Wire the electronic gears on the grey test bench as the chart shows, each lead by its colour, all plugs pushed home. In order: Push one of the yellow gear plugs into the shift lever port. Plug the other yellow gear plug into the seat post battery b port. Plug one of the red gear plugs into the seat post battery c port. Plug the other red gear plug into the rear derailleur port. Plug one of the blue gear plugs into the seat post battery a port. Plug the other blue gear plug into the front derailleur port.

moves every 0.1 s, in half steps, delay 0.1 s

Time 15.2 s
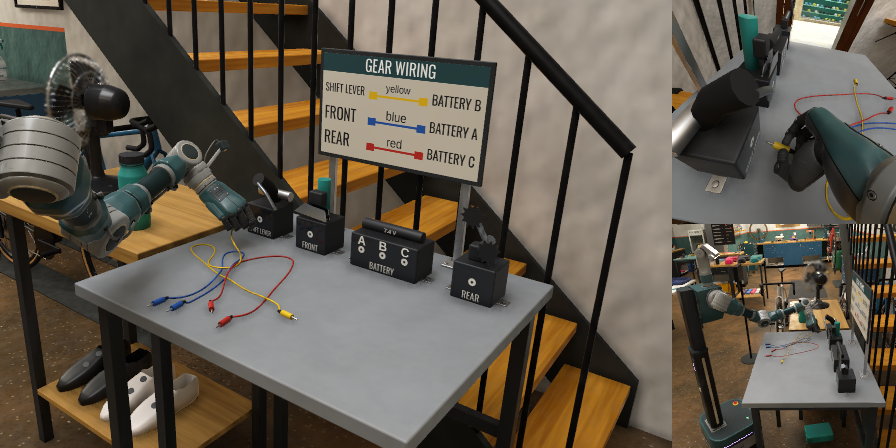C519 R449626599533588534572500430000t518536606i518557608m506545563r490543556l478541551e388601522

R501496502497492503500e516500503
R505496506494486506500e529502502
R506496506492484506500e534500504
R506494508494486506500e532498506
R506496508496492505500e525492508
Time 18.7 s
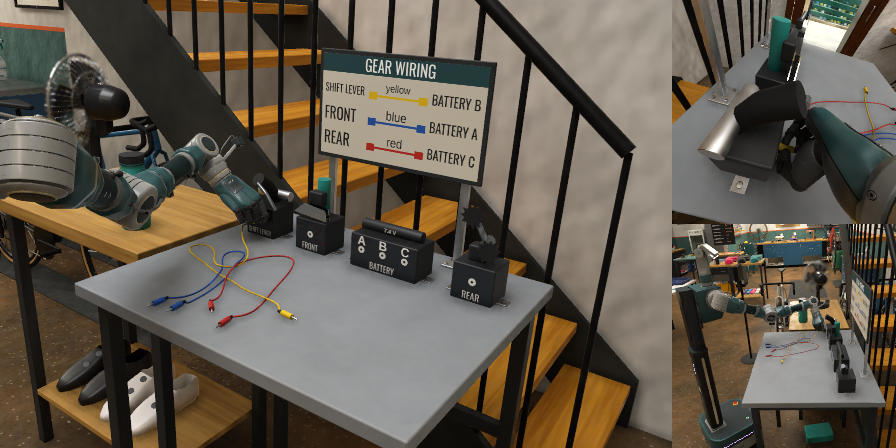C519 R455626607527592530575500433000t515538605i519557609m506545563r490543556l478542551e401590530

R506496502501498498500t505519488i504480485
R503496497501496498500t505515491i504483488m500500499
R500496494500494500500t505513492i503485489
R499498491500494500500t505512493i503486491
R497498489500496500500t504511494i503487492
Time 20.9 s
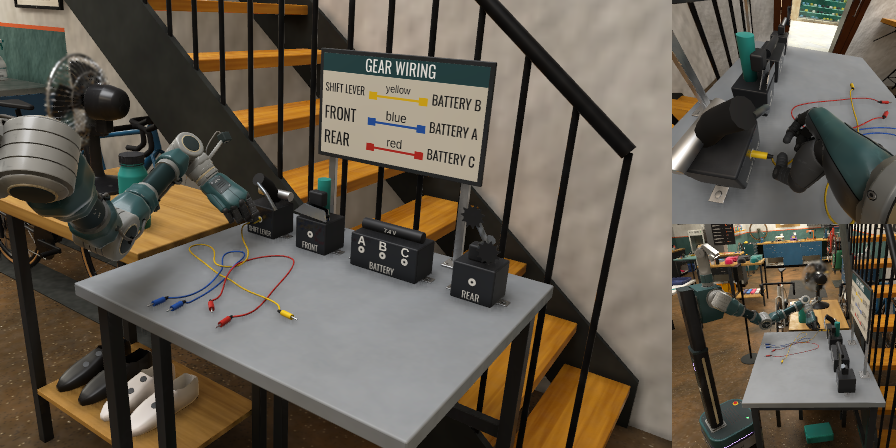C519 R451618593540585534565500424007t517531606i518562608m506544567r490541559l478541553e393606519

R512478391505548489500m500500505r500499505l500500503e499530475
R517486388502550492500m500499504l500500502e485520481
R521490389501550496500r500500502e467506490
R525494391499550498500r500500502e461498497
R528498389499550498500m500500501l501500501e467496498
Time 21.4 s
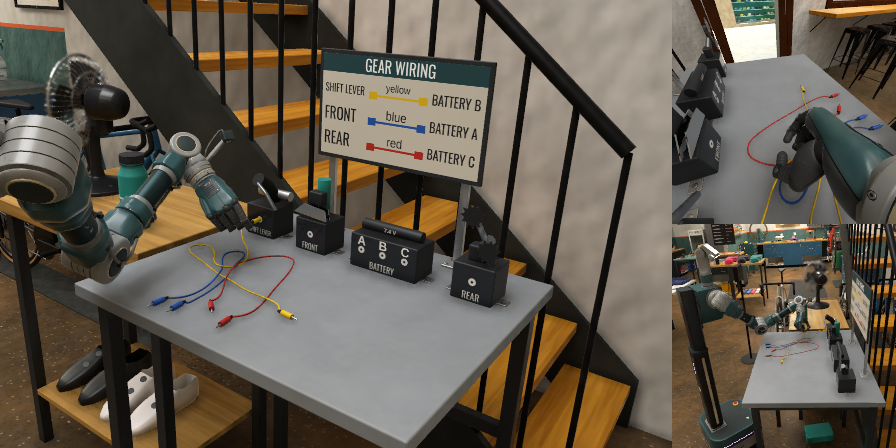C519 R456614564557580517527501404006t518532607i518562608m507544573r490540565l478540558e387612513

R529504390499550496500e477496499
R532506388499550496500e487496500
R533510391497550497500l500499501e499496502
R535514392497548497500e509496505
R537522394498548499500e519496508
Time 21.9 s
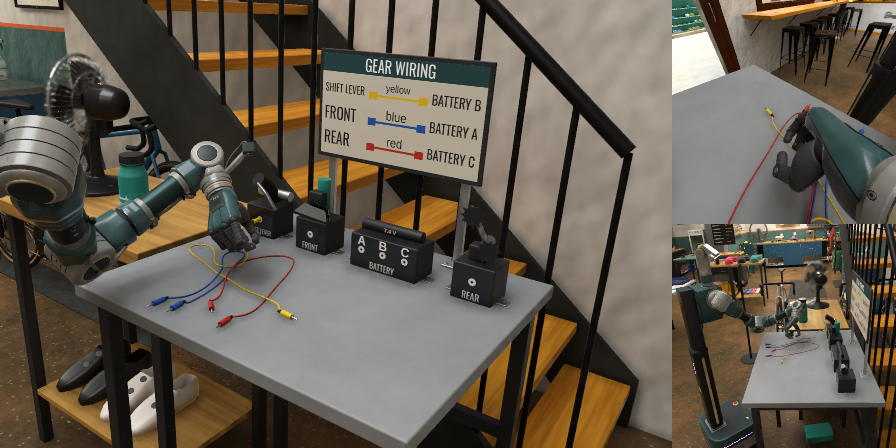C519 R465616534561579490482501402006t518532607i518562608m507544574r490540566l479539559e384611513

R537526398501550502500e529494513
R534528416503550505500e538480526
R528530437505546510500e541466536
R518528462508538515500e538460539
R509522478510528516500e535460536
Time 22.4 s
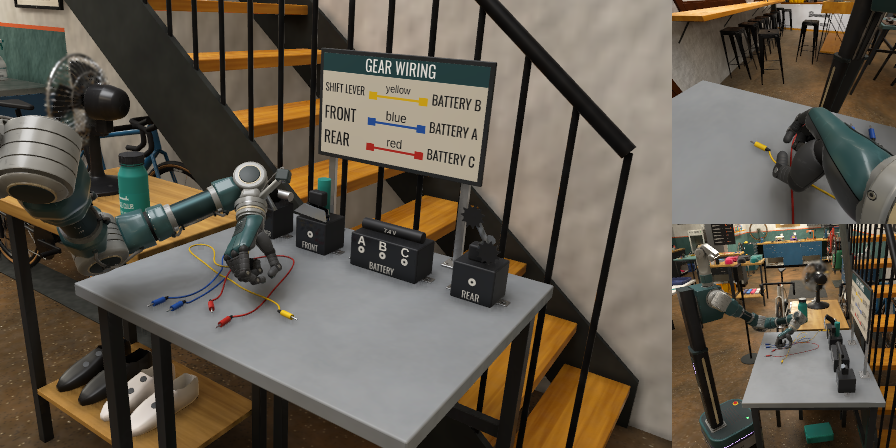C519 R474624511546583468442501418006t518532607i518562608m507544574r490540566l478539560e393605520

R504510489508516509500e521474521
hold
R499498498502500501500
R498498499
R501500498
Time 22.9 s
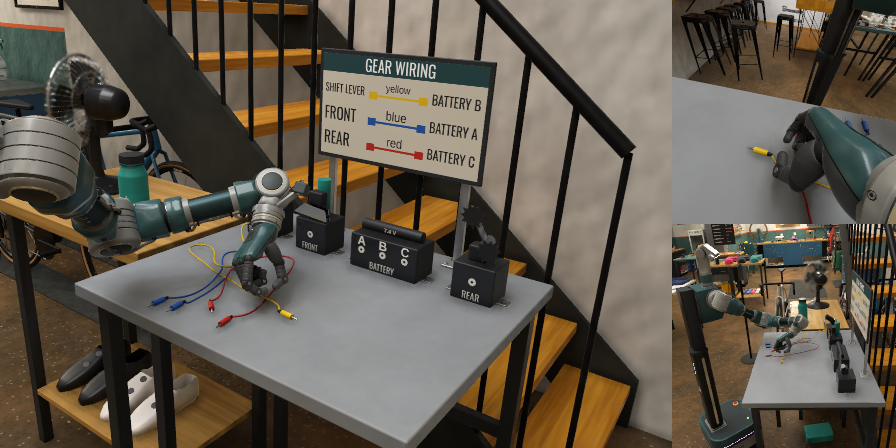C519 R475626510538587468434501424006t518532607i518562608m507544574r490540566l478539560e395602522

R512508487500496500500e507496504
R528518477500494500500e510490507
R533526474500492500500e514488508
R530532476500492500500e515490507
R517528484e510490507
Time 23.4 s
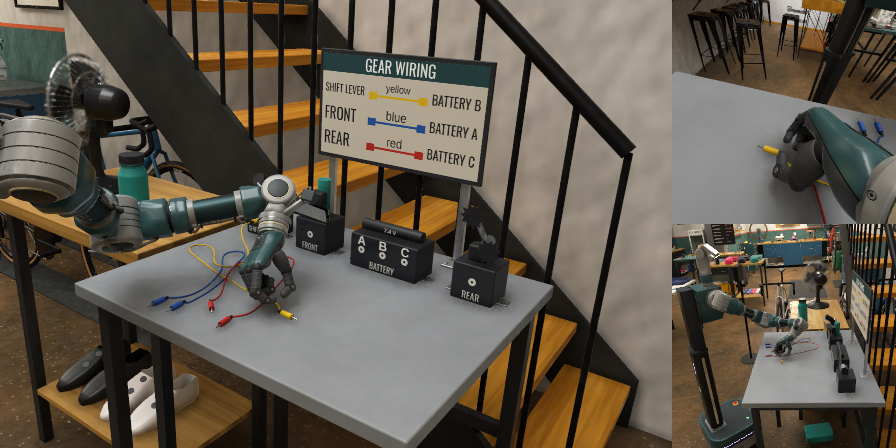C519 R481631506539587469438500422006t518532607i518562608m507544574r490540566l478539560e397600524

R506520494e504490507
R499516498e500492506
R496514499e501492504
hold
hold
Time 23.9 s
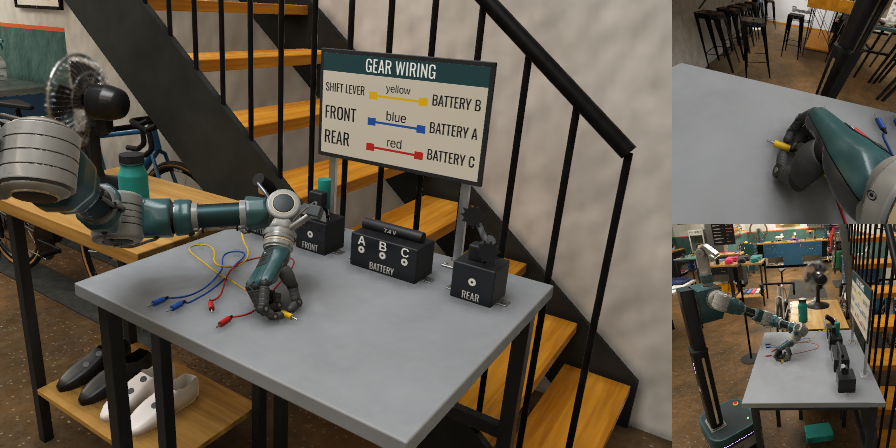C519 R482636505540587470439500421006t518532606i518562607m507544574r490540566l478539560e397597525

R499502498t499499500
hold
Rt499502500i500498500
Rt499504501i500496501
hold
Rt499503500i500495500
Ri501495500
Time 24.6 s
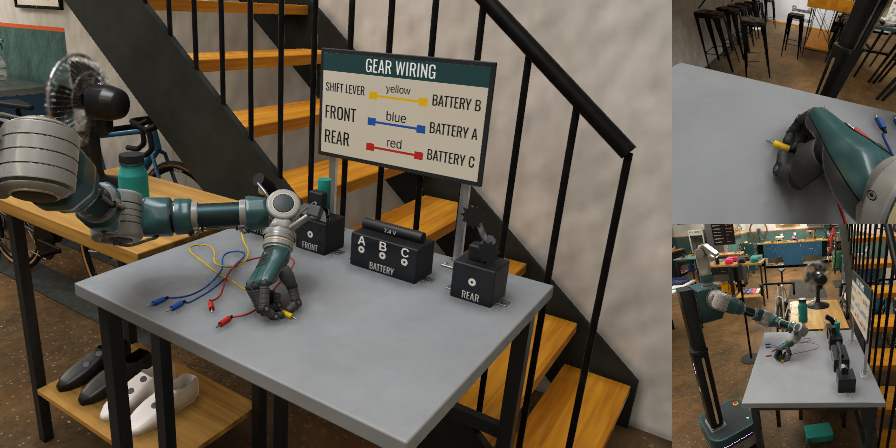C519 R482636505540587470439500421001t518535607i518559608m507544574r490540566l478539560e397597525

Rt499499499i500498499
Rt500503498i501495498m500500498r500500498l500501498
Rt501508496i502492496m500500497r500500497l501500497
Rt501509496i502491496m500500497l501501497
Rm500500497r500500497l501501497
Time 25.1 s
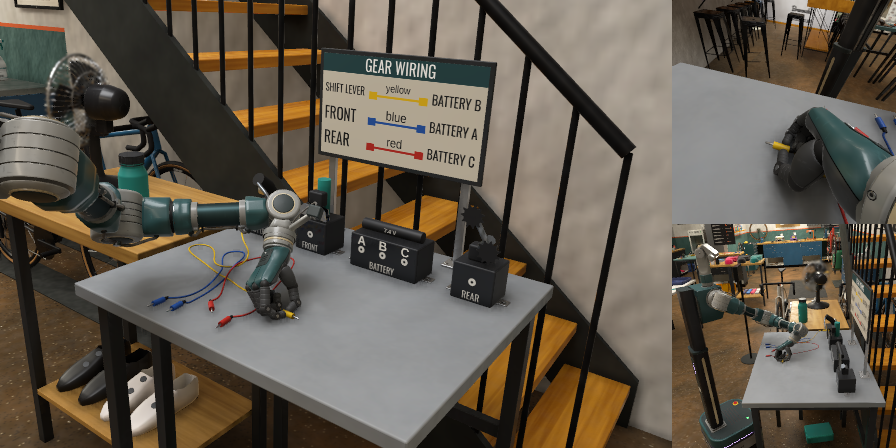C519 R482636505540587470439500421000t518536606i519556607m507544572r490540564l479539558e397597525

Ri501491495m500500497r500500497
Rt501509496m500500497r500500497l500500498
Rm500500497r500500497l500500498
hold
Rt500509496m500500497r500501497l500501498
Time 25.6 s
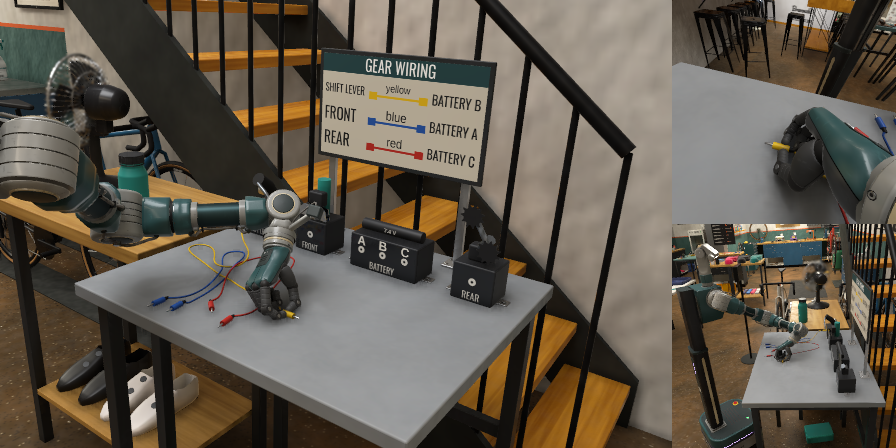C519 R482636505540587470439500421000t518536606i520556608m507544567r490540560l479540554e397597525

hold
R499498498m500500497r500501498l500501498
R500486500
R503468503500496500500m500501498r500501499e502478513
R513452512497484495500t501506497i500494497r499501499e493476515
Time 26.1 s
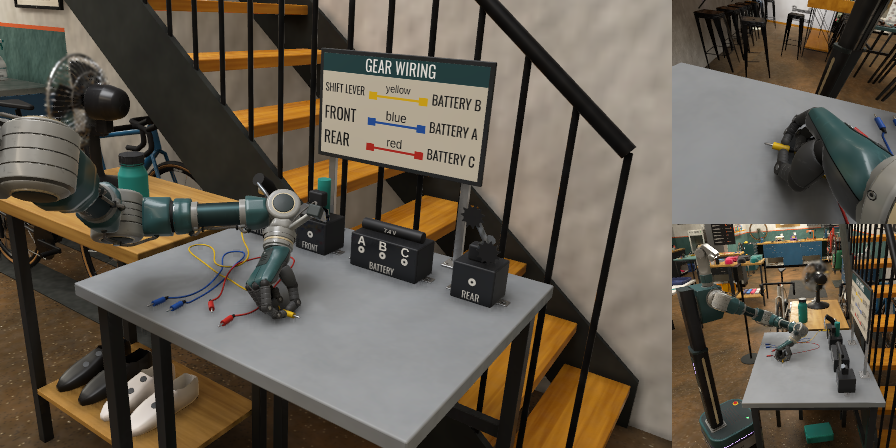C519 R483634505540587470439500421000t518536606i520556608m507544564r490541557l478541552e397595526

R524448524496468493500t500504498i499496498e488488507
R541454536497452491500r499501499e491520489
R553464545497442491500e501550469
R558478549498438493500t501505497i501495497e512558462
R559488554499436498500t501506497i501494497r500501500e513540472
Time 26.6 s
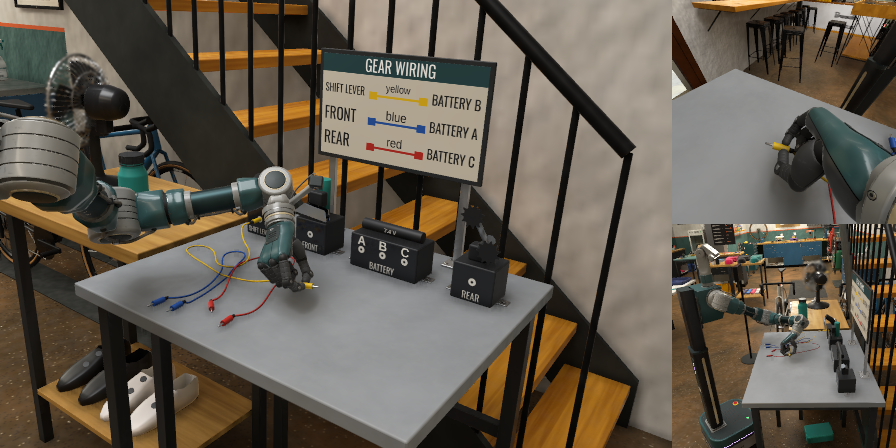C519 R494623515554583486474500404000t517536606i519556608m507545563r490542556l478542551e396602522

R560494556500434500500t501507497i501493496e511522485
R560500556502434501500t501508496i502492495
R560504556502436501500t501509496i502491495
R556508555499436502500
R553512554499436504500
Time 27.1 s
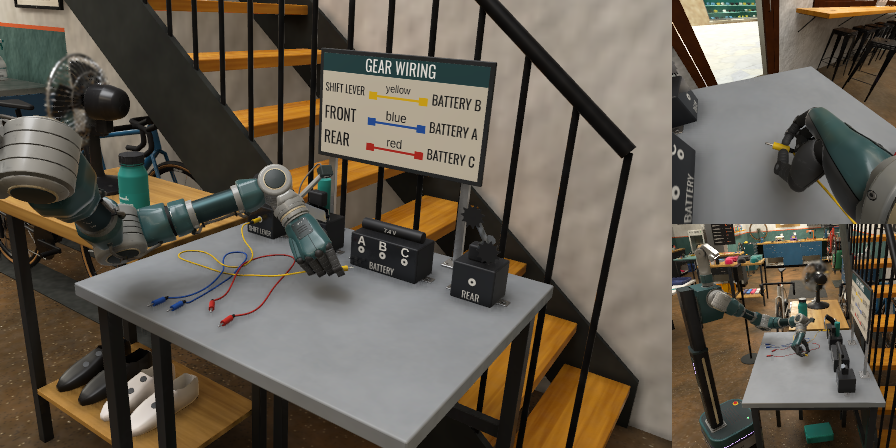C519 R510623532552583518532500405000t518536606i519556608m507545563r490543556l478542551e400605520

R548512548498440506500r500500499
R538510541496450507500
R528508532496464507500
R519504527498482506500
R514500521
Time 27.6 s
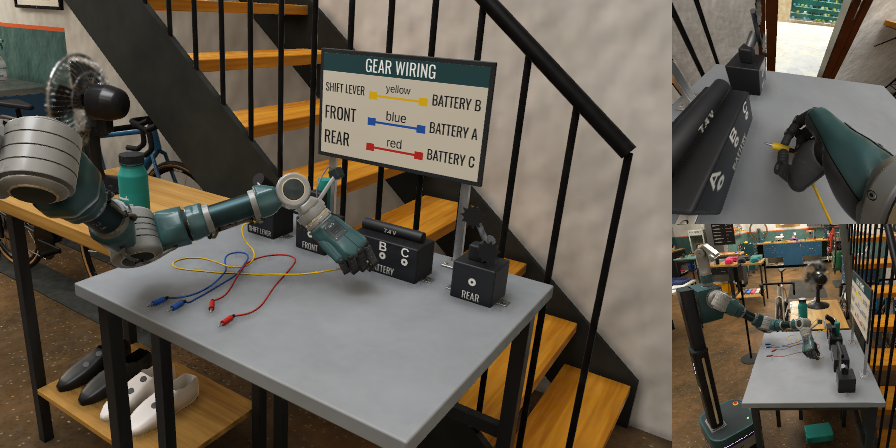C519 R520626544536587533568499427000t518536606i519556608m507545563r490543556l478542551e407605520

R512498516t500506497i500494497
R508498509t500504498i500496498
R501498502
hold
Rr500500501
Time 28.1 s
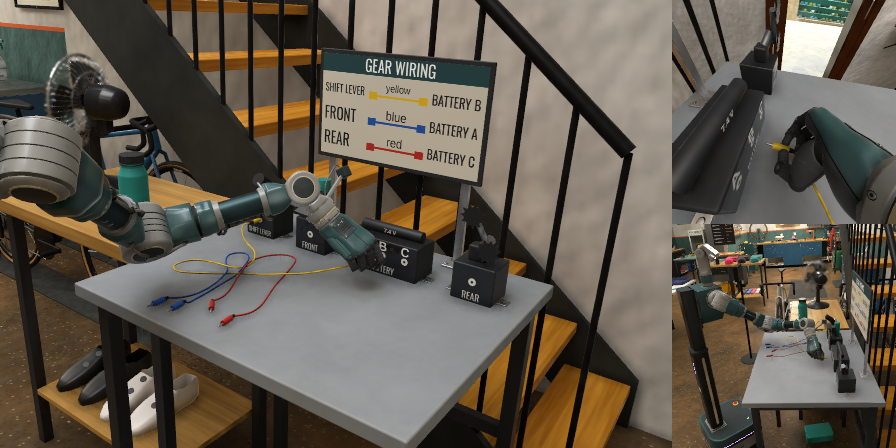C519 R522626548535587534570500429000t517536606i519556608m507545563r490543556l478542551e410603521

R499498498
R501498498500498500500
R504496501498492501500
R505496504494488505500
R507494504494486506500
R506496506494488505500
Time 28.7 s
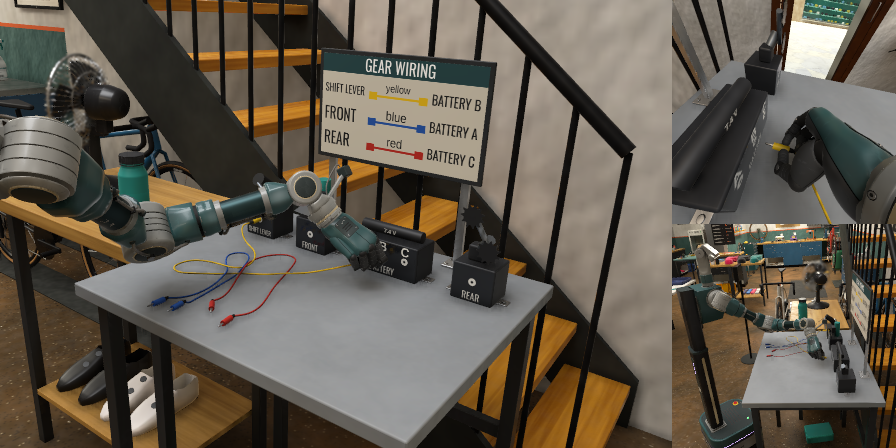C519 R523626549531589534574500433000t517536606i519556608m507545563r490543557l478542551e413602521

R506496508
R506498508
R504498507
R503498505
R501496502
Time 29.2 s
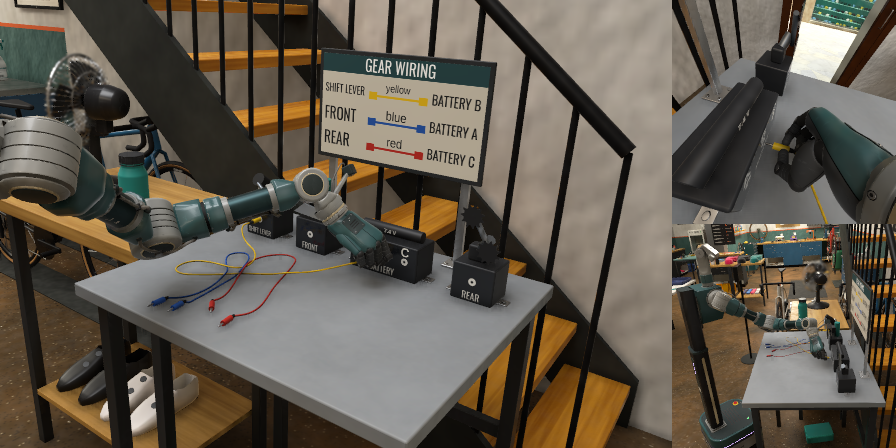C519 R525626551528590533577500436000t517536606i519556608m507545563r490543557l478542551e415601521

R501496502
R503498503
R501498502
Rt500504498i501495497m500500501
Rt500505498i501494497r500500499
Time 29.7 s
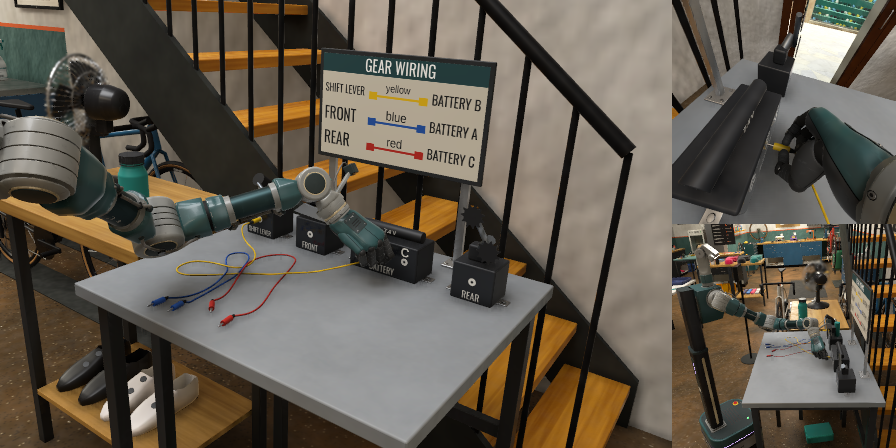C519 R526626552528590533577499436000t517536606i519556608m507545563r490543557l478542551e416600521

Rt501506497i502493496
Rt501507497m500500499r500501499
R500498500t502511494i502489493m499500500
R501500502t503519489i503482487m500500501r500500501l500500501
R502500507500502500500t504523484i503478482m500500501
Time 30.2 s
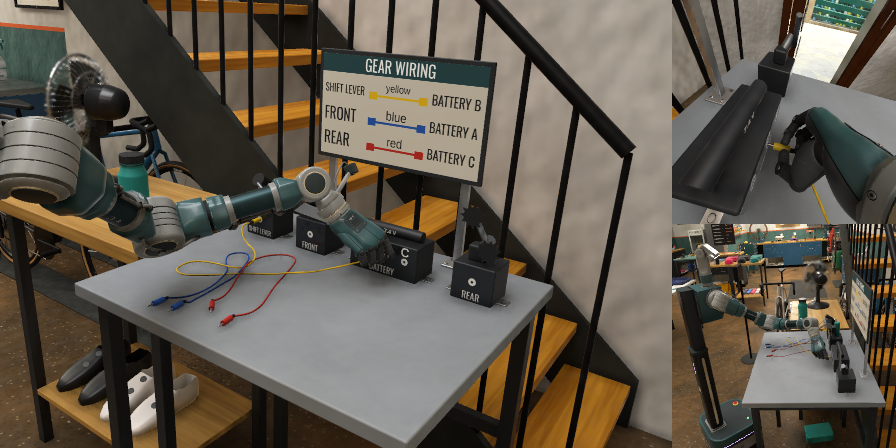C519 R526626552528590533577499436000t516536606i521556608m506545563r490543556l478542551e417600521

R501498509500504500500r499500500l501500500
R504498507t506524485m500500499r500500499l500500499
R504500507500504500500i505477482
R504498507
R505498510500504500500
